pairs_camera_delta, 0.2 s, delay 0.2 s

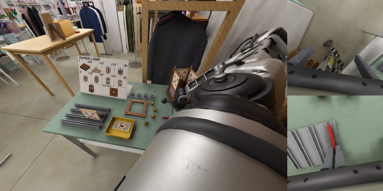R 195 147 624, 0 71 71, 16 -70 70, 5. L -410 354 -13, 0 71 71, -20 -69 69, 110. Base. Head -50 45. Camera 573, 0 -71 -71

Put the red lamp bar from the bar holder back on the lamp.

R: position x=+0 y=-13 z=-13 grip=-5 | L: position x=+0 y=+0 z=+0 | head pan=+0.2 tilt=+0.0
